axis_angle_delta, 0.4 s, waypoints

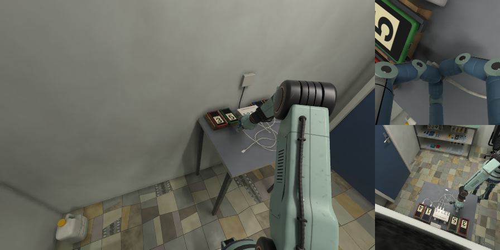R 564 -343 50, 48 2 -88, -88 3 -48, 5, tips 0 -4 129, 13 4 132, -13 5 132. Base. Camera 49 184 713, 68 -23 -70, -32 -95 0

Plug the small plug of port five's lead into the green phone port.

position: 2.5 0.0 -0.2; rotation: 0.62 -0.03 -0.78 2.4; gripper: 0.0; thumb: 0.0 0.1 0.0; index: -0.8 -0.1 -0.5; middle: 0.8 -0.2 -0.5
base: 0.0 0.0 0.0
